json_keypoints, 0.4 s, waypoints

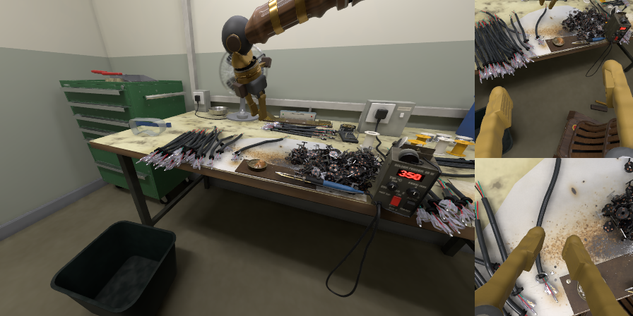R 624 -301 900, 24 -45 -86, -97 -18 -18, 22. L 430 142 1073, 28 -83 -49, -80 -48 35, 100. Camera 172 -36 1004, 82 -35 -45, -39 -92 1
{"right": {"points": [594.9, -247.2, 1003.7, 644.2, -297.1, 904.1, 603.5, -304.9, 896.7]}, "left": {"points": [396.4, 241.6, 1131.7, 381.4, 113.7, 1094.1, 477.7, 171.2, 1051.5]}}

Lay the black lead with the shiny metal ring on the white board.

{"done": true}
